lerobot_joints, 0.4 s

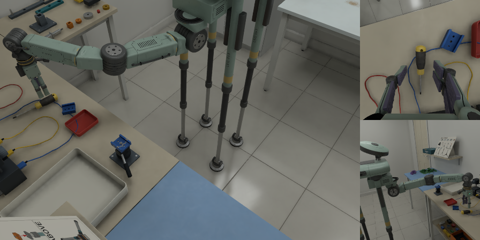R joints 8 97 83 53 89 100 132, 773 -381 92, 0 0 -100, 23 97 0, 62. Torso joints 611. Base. Camera 1116 716 1025, -48 -43 -76, -65 76 -1
{"j1.pos": 8.4, "j2.pos": 96.7, "j3.pos": 82.7, "j4.pos": 52.6, "j5.pos": 88.9, "j6.pos": 100.0, "j7.pos": 131.7, "grip.pos": 52, "t1.pos": 611.4, "forward.pos": 0.0, "left.pos": 0.0, "turn_left.pos": 0.0}

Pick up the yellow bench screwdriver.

{"j1.pos": 6.1, "j2.pos": 93.0, "j3.pos": 84.4, "j4.pos": 57.6, "j5.pos": 90.3, "j6.pos": 96.4, "j7.pos": 129.3, "grip.pos": 52, "t1.pos": 611.4, "forward.pos": 0.1, "left.pos": -0.1, "turn_left.pos": 0.0}
